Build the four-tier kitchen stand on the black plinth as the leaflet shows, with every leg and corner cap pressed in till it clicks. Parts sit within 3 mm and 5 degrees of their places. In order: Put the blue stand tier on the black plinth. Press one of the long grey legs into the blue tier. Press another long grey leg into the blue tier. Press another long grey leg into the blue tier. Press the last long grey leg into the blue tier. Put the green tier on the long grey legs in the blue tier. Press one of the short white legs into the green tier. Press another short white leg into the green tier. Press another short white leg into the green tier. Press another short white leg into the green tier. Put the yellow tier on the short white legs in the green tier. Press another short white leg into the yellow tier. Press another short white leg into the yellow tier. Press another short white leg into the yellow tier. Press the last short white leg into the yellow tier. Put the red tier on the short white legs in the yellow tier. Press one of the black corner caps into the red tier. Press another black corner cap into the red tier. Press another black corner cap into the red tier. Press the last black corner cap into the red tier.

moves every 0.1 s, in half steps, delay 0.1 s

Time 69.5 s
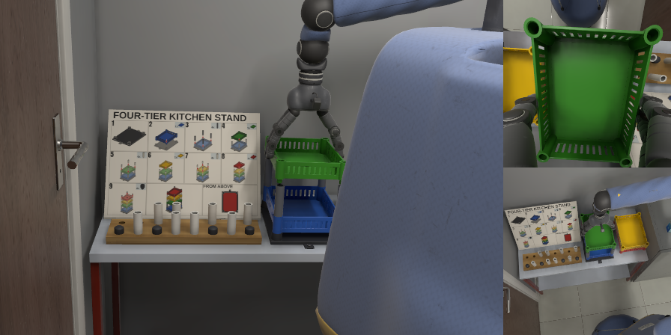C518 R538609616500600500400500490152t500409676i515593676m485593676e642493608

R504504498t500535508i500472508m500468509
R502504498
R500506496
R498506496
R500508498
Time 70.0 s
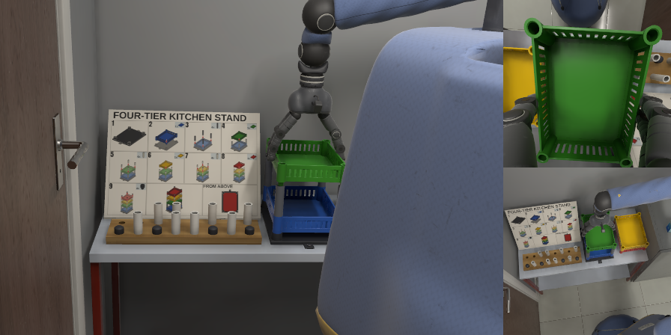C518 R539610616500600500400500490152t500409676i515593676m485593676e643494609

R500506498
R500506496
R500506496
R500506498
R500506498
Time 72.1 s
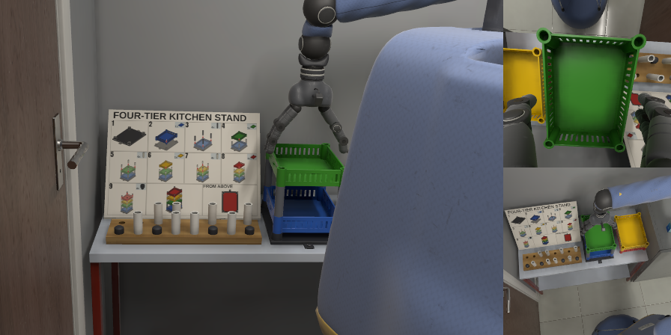C518 R539604616500600500401500490152t500402673i515596675m485597674e644491608

R463474488492466498500t500508503i500491502e455450478
R459486486490450499500i500488501m500489501e445466485
R461494486488444497500t500504500i500487500m500487500e444486493
R463496488488442497500t500507500i500488500m500488500e438490495
R465496488488442495500t500511500i500489500m500488500e429488492
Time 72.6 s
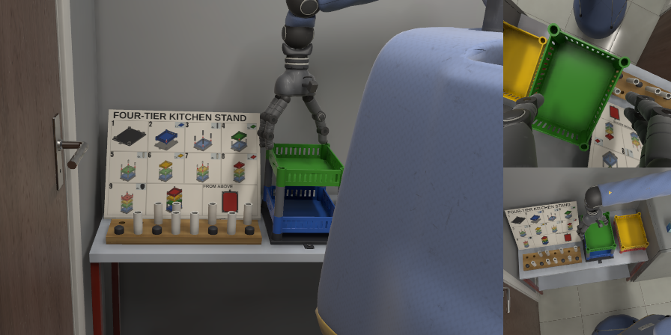C518 R529600613503600492412499452139t500414677i515575678m485576678e632482603

R465496488490442495500t500511500i500488500m500488500e419484486
R465496486490442493500t500509500i500488500m500488500e413482481
R465496486491442490500t500508500i500488500m500488500e405478475
R465498486491442490500t500509500i500488500m500488500e398478468
R465498486493442488500t500509499i500488500m500488500
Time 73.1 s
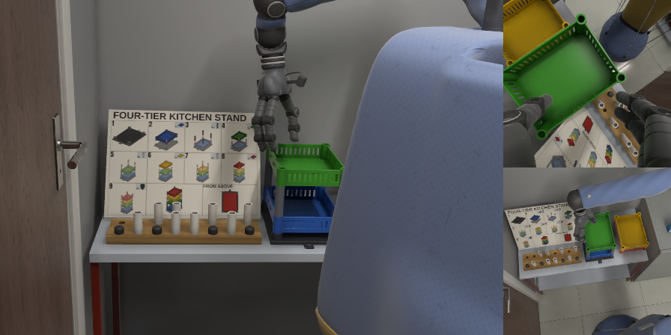C518 R520599610516598487450497413106t500429677i515557678m485559678e610476599

R463500486495442488500t500510499i500488500m500488500
R461502484497442488500t500510500i500488500m500488500
R453514481497446488500t500511500i500488500m500488500
R445530477499454490500t500511500i500488500m500488500
R449564479502472494500t500510500i500488500m500488500e407536479
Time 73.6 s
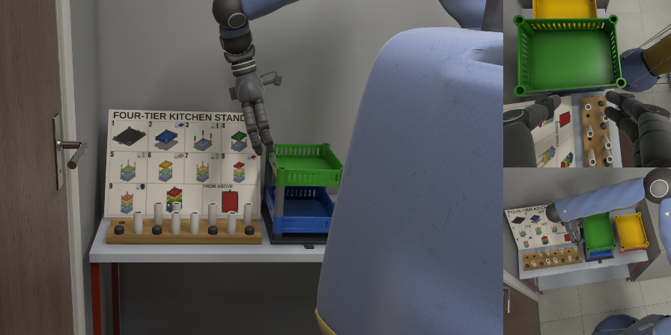C518 R510602606532595494500494400073t500445676i515539678m485541678e582471587

R457592484t500512500i500488500m500488500e432564510
R477602489t500512500i500489500m500488500e460582534
R492594494t500512500i500495500m500495500e478578537
R500574496t500512500i500496500m500495500
R500554496t500512500m500497500
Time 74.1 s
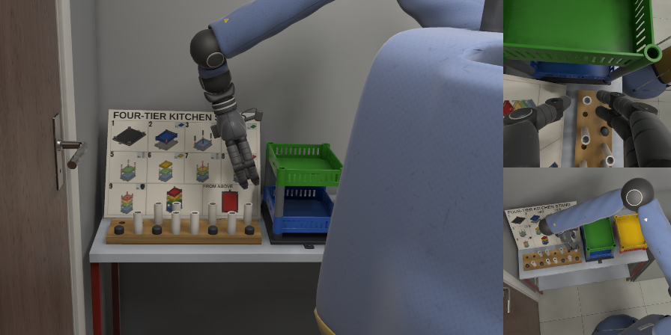C518 R502626604535594497508494400040t500462677i515525678m485526678e567486589

R500536496t500512500i500498500
R500522496500500500500t500506498i500493498m500494498
R500508498t500502500i500499500m500499500
Rt500505499i500496499m500496499
Rt500515496i500491497m500490497
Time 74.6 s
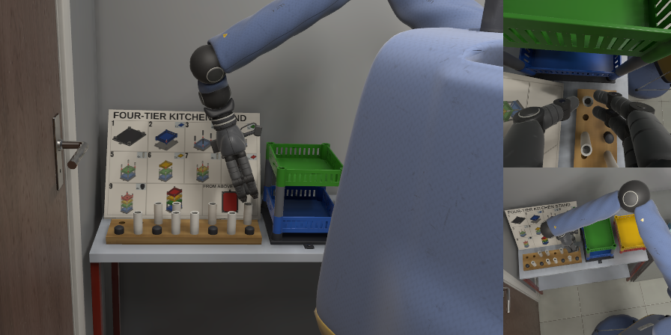C518 R502633604534594497508494400024t500474676i515520677m485521677e565492592

Rt500501500i500501500m500499500
Rt500496502i500505502m500505502
Ri500507502
Rm500504501
hold
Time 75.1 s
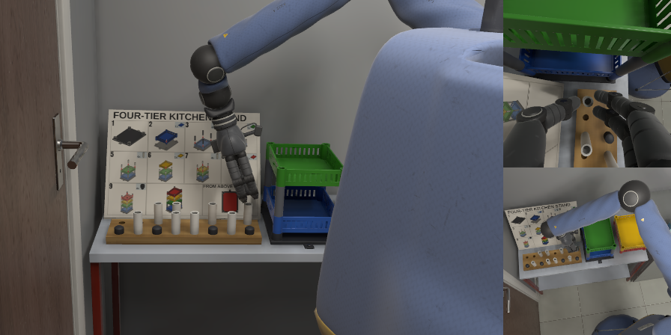C518 R502633604534594497508494400023t500476677i515522678m485522678e565492592

hold
R498508496
R498520496
R498532498
R498536498t500505500i500496500m500496500
R500532498m500495500
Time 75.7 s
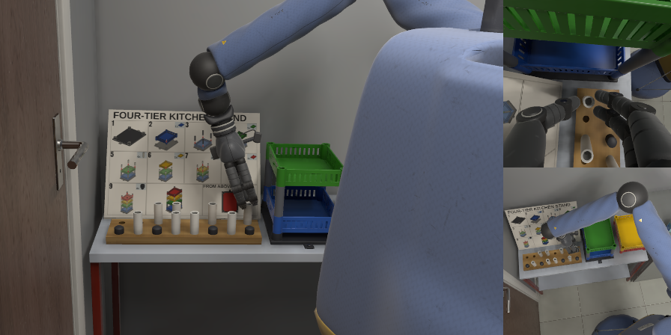C518 R502639604535594497508494400023t500476677i515522678m485522678e564496593

R500524498t500505500i500496500m500495500
R500512498t500505500i500495500m500495500
R500506496t500505500m500495500
Rt500501500i500499500m500499500
Rt500511495i500491497m500492497
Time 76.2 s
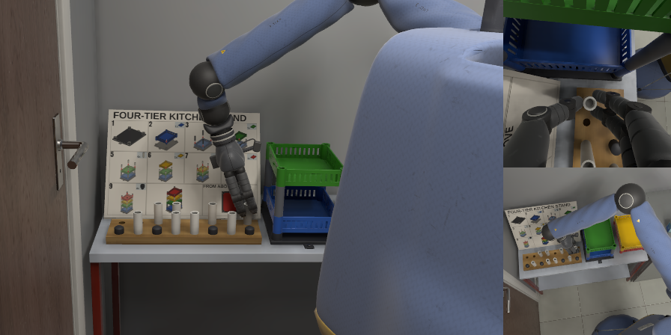C518 R502644604534594497508494400012t500482677i515518679m485516679e563500594

Rt500522488i500483492m500484492
Rt500529484i500477489m500478489
R500498498
R500492498i500477490m500478490
R500484498e496492494
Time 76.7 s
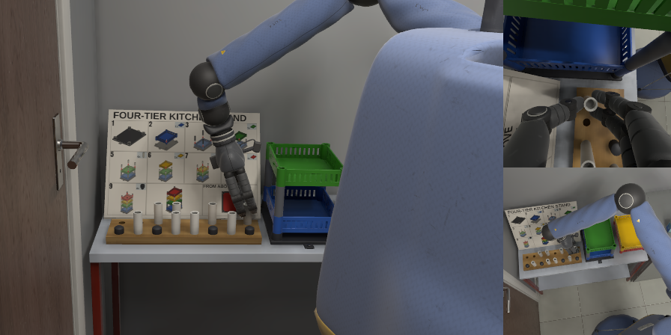C518 R502644604534594497508494400008t500485675i515517677m485515677e563500594

R498472498
R498462498
R500448498
R500432498
R500406498e511444477
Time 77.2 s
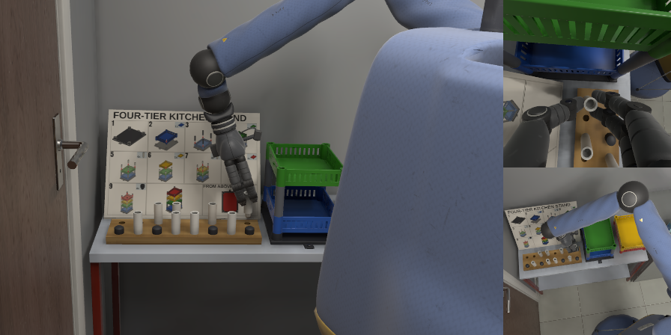C518 R502634604534594498508495400008t500485675i515517677m485515677e565494592

R500388498e512432469
R502378500e516430465
R510378505
R527384521
R546398536
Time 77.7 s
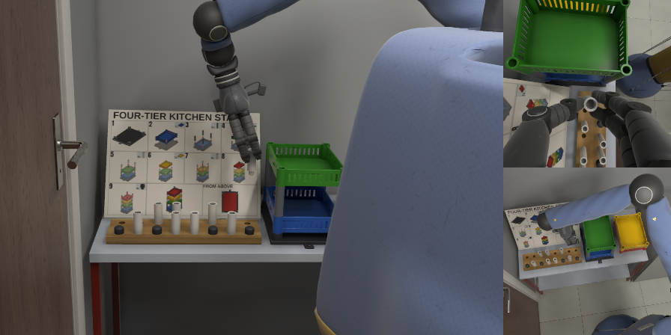C518 R504604605534594498508495400008t500485675i515517677m485515677e571476585

R567426552e550456491
R584452566e556470503
R592472571e561484513
R594484571e561492517
R594490571e559496519
